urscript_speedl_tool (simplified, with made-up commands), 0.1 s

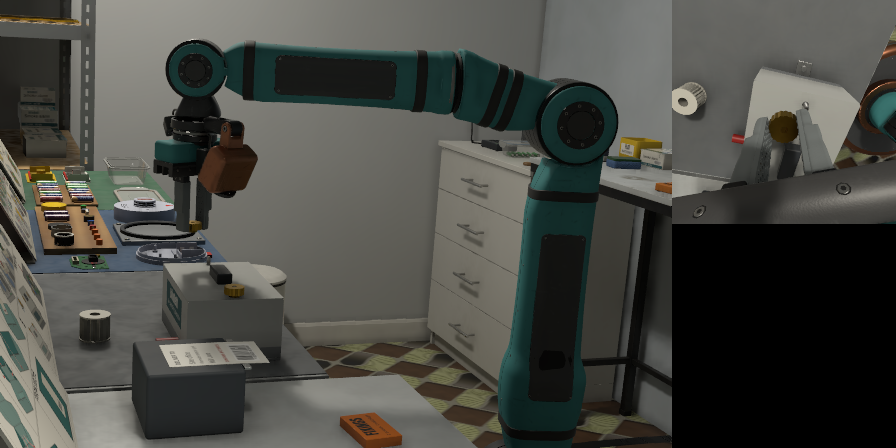R -192 311 1473, 0 100 0, 71 0 70, 24. Base. Camera 465, 1 20 98, 100 -6 0

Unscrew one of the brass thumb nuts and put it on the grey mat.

speedl(in_tool([0.006, -0.074, -0.007, -0.02, 0.00, 1.82]), a=5)
rq_move(222)
set_base([0.000, 0.000, 0.00])
